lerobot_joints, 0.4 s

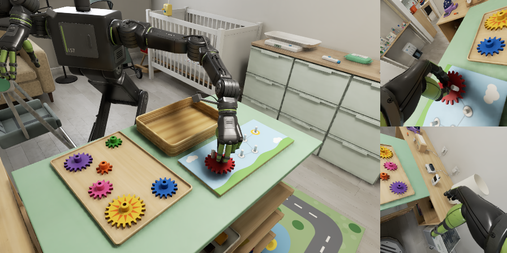R joints 106 19 -78 112 -107 102 -91, 426 -13 284, 0 0 -100, 100 0 0, 96, tips 15 -12 123, 21 106 124, 4 106 125, -13 107 122, -28 104 102. L joints 67 83 -77 59 104 -41 -14, 464 670 78, 4 -2 -100, -96 -26 -4, 15, tips 16 -29 124, 25 -58 126, 6 -60 125, -10 -43 56, -22 -42 51. Torso joints 356. Camera 1101 660 605, -82 -13 -55, -18 98 5
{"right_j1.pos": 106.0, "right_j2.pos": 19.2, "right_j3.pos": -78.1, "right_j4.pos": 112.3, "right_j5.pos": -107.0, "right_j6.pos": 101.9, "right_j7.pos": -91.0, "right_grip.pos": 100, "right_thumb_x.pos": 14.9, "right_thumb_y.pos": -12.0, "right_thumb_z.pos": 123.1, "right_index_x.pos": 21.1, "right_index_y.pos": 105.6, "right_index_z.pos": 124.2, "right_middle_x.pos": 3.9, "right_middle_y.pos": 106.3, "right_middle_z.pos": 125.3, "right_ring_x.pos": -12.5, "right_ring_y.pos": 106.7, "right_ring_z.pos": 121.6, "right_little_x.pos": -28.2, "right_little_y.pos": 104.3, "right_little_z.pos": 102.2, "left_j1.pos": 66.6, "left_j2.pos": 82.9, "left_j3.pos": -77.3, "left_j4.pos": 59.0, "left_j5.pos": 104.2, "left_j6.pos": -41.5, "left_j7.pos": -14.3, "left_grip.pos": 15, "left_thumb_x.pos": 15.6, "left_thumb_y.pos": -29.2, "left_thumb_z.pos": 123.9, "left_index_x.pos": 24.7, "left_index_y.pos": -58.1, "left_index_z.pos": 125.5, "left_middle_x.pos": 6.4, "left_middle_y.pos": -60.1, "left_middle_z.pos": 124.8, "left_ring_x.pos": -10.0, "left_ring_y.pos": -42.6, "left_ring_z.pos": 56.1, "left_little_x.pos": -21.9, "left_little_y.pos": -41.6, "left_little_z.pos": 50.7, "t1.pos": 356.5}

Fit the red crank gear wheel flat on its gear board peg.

{"right_j1.pos": 106.0, "right_j2.pos": 19.3, "right_j3.pos": -78.1, "right_j4.pos": 112.3, "right_j5.pos": -107.0, "right_j6.pos": 101.9, "right_j7.pos": -91.0, "right_grip.pos": 100, "right_thumb_x.pos": 14.9, "right_thumb_y.pos": -12.0, "right_thumb_z.pos": 123.1, "right_index_x.pos": 21.1, "right_index_y.pos": 105.6, "right_index_z.pos": 124.2, "right_middle_x.pos": 3.9, "right_middle_y.pos": 106.3, "right_middle_z.pos": 125.3, "right_ring_x.pos": -12.6, "right_ring_y.pos": 106.7, "right_ring_z.pos": 121.6, "right_little_x.pos": -28.2, "right_little_y.pos": 104.3, "right_little_z.pos": 102.2, "left_j1.pos": 65.3, "left_j2.pos": 82.5, "left_j3.pos": -77.6, "left_j4.pos": 58.5, "left_j5.pos": 105.4, "left_j6.pos": -40.1, "left_j7.pos": -15.1, "left_grip.pos": 0, "left_thumb_x.pos": 17.6, "left_thumb_y.pos": -49.4, "left_thumb_z.pos": 116.9, "left_index_x.pos": 21.8, "left_index_y.pos": -46.3, "left_index_z.pos": 121.2, "left_middle_x.pos": 5.7, "left_middle_y.pos": -50.4, "left_middle_z.pos": 120.2, "left_ring_x.pos": -10.2, "left_ring_y.pos": -42.2, "left_ring_z.pos": 56.0, "left_little_x.pos": -21.3, "left_little_y.pos": -41.0, "left_little_z.pos": 51.1, "t1.pos": 356.5}
